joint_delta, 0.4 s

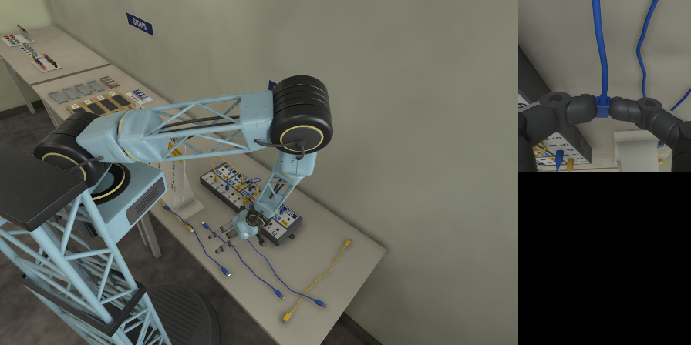R joints 73 68 17 123 29 7 118, 367 -257 66, 18 39 -90, -87 49 4, 8, tips 0 -18 157, 30 115 165, 0 13 159, -30 114 166. Torso joints 773. Base. Camera -250 -558 1050, 68 26 -69, 41 -91 6

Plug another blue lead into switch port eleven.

R365400476608542256576492t500515492i500489507m500476485r500488507 T499 B500500500
